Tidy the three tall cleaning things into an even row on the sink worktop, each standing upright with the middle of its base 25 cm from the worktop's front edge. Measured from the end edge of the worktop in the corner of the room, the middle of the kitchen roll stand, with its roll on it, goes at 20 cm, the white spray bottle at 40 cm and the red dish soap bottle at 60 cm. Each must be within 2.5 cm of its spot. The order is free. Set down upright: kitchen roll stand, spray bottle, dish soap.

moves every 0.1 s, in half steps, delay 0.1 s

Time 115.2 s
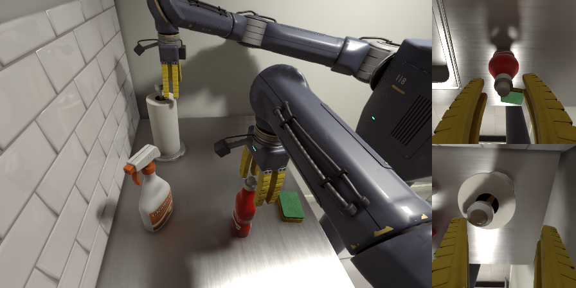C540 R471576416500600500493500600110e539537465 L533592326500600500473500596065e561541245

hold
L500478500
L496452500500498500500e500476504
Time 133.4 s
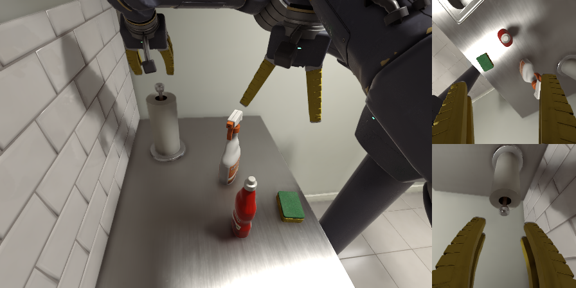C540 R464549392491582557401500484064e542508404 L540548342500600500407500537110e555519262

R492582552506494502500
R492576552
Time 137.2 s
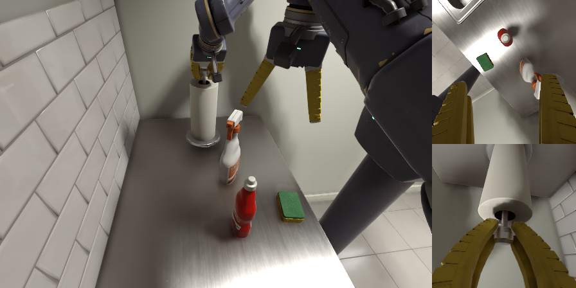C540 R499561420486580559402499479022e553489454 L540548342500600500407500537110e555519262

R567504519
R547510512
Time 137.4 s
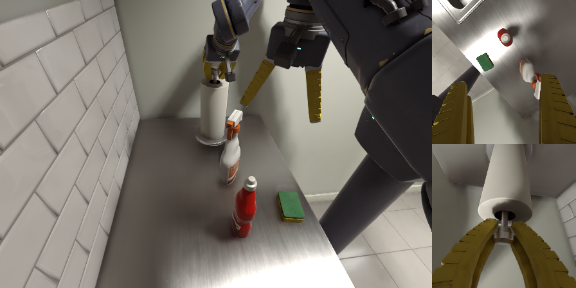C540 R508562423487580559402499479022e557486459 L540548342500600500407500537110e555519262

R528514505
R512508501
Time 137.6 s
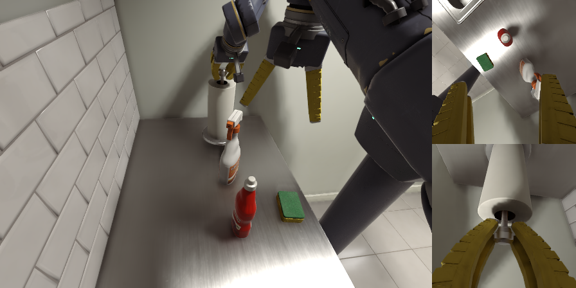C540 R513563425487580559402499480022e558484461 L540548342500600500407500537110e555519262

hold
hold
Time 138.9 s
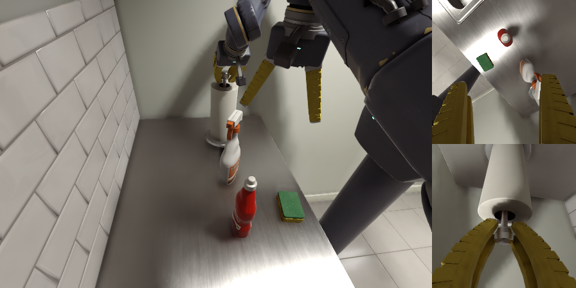C540 R515566425488580559402500480022e558485461 L540548342500600500407500537110e555519262

R502516498
R502520498
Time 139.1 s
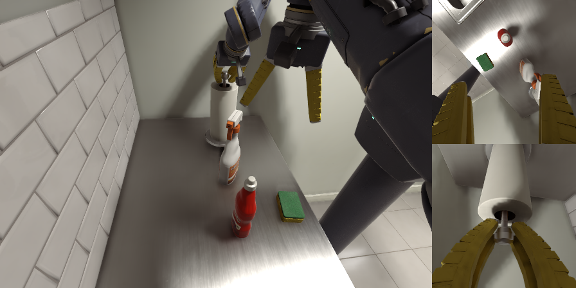C540 R515566425488580559402500480022e558485461 L540548342500600500407500537110e555519262

R500514498
R500510498
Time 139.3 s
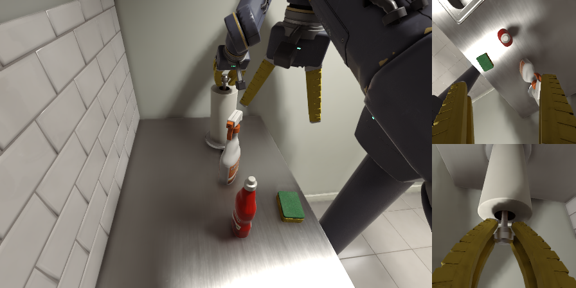C540 R515569425488580559402500480022e557487461 L540548342500600500407500537110e555519262

R500512500500500500540
R500508500500500500540
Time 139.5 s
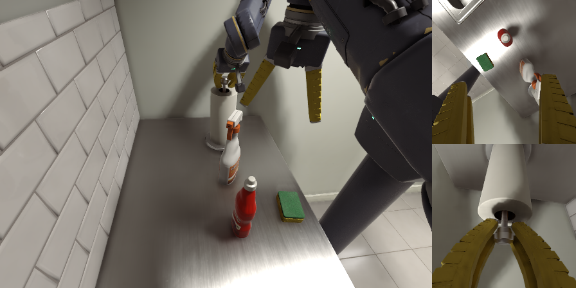C540 R515571425488580559402500480022e556488461 L540548342500600500407500537110e555519262

R500502500500500500540
R500498498500500500540
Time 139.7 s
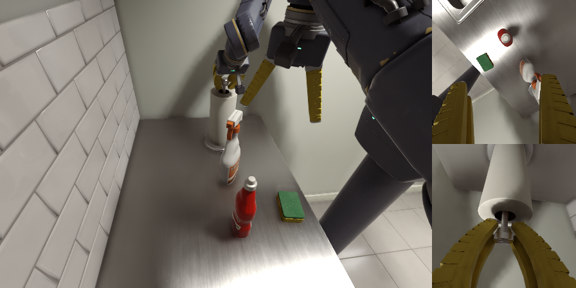C540 R515572425488580559402500480022e555489461 L540548342500600500407500537110e555519262

R502498498500500500540
R502500500500500500530
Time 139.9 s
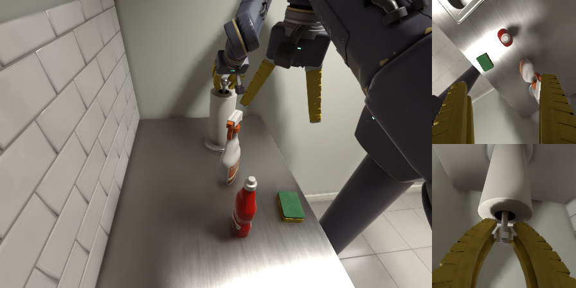C540 R515572425488579559402500480034e556488461 L540548342500600500407500537110e555519262

R500502502
hold
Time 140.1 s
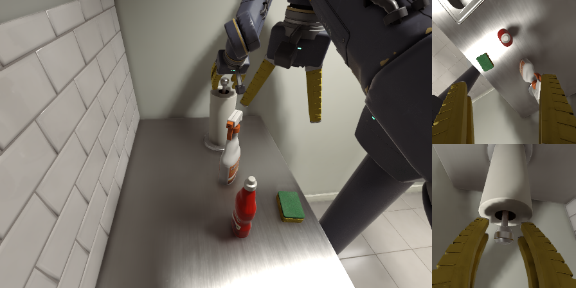C540 R515572425488579559402500480060e556488461 L540548342500600500407500537110e555519262

hold
hold
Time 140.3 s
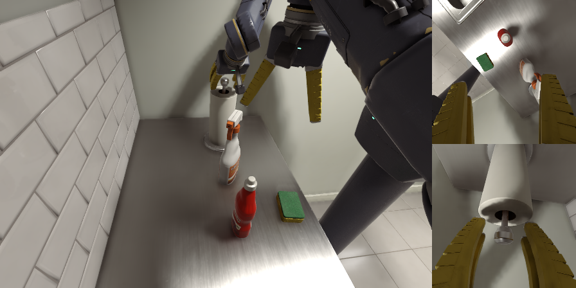C540 R515572425488579559402500480065e556488461 L540548342500600500407500537110e555519262

R503484488
R505466476500500500540
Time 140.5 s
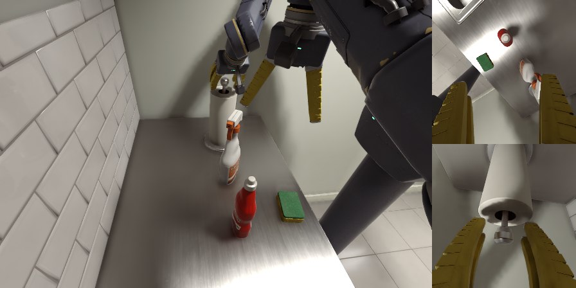C540 R515572425488579559402500480065e556488461 L540548342500600500407500537110e555519262

R502446462500500500540
R494432456500500500540
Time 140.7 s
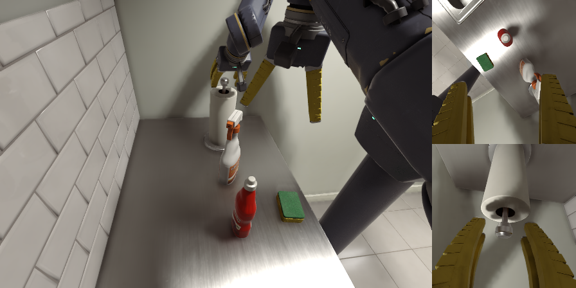C540 R515567422488579559402500480065e557486459 L540548342500600500407500537110e555519262

R484426461500500500540e514466461
R475428469500500500540
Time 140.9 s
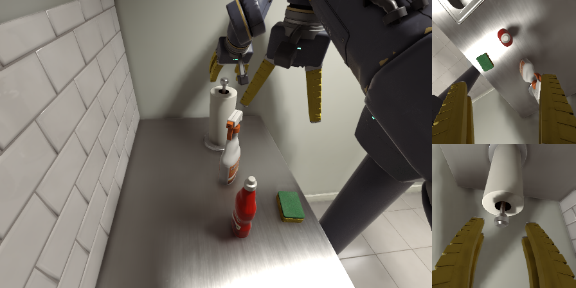C540 R515559417488580559402500480073e558481454 L540548342500600500407500537110e555519262

R475446479500500500530
R481462485
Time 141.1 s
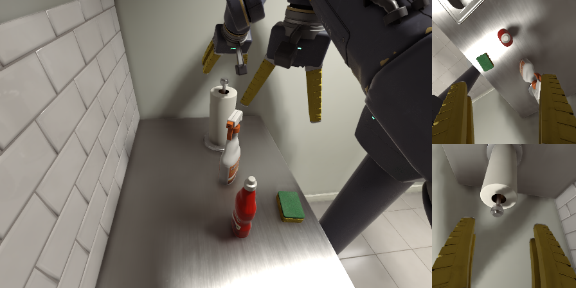C540 R512552414488580559402500480099e560478451 L540548342500600500407500537110e555519262

R490480492
R496494498500500500500
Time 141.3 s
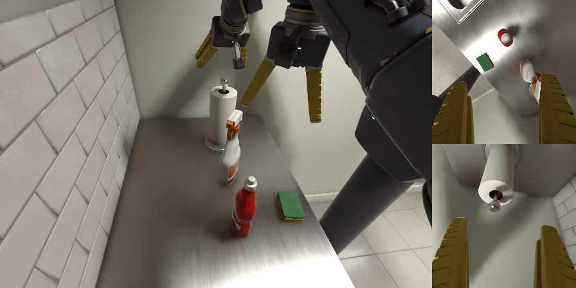C540 R510549413488580559402500480110e561477449 L540548342500600500407500537110e555519262

hold
hold
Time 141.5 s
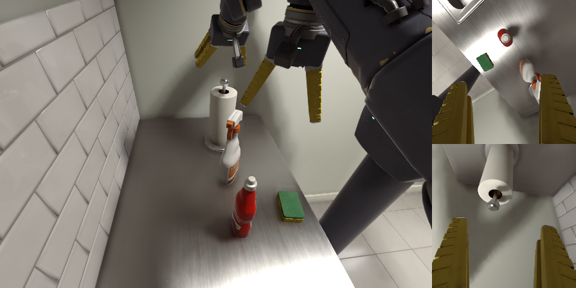C540 R510549413488580559402500480110e561476448 L540548342500600500407500537110e555519262

hold
hold
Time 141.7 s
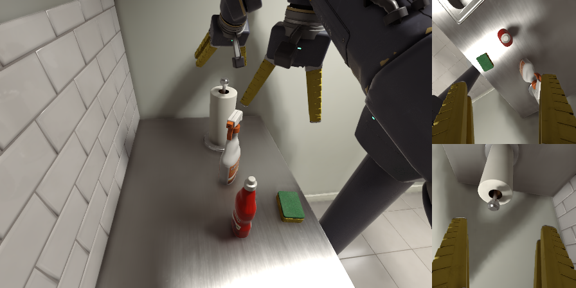C540 R510549413488580559402500480110e561476448 L540548342500600500407500537110e555519262

hold
hold
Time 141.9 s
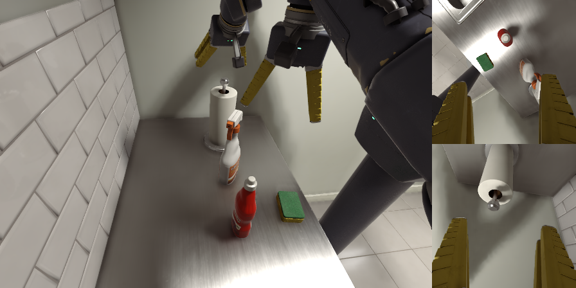C540 R510549413488580559402500480110e561476448 L540548342500600500407500537110e555519262

hold
hold
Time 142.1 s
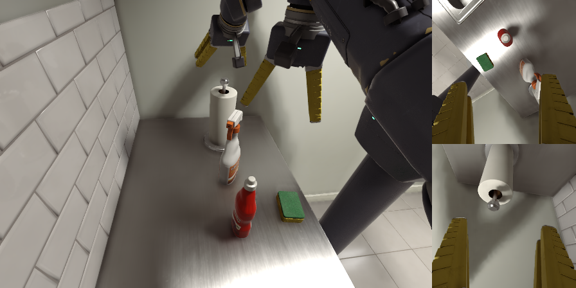C540 R510549413488580559402500480110e561476448 L540548342500600500407500537110e555519262

done
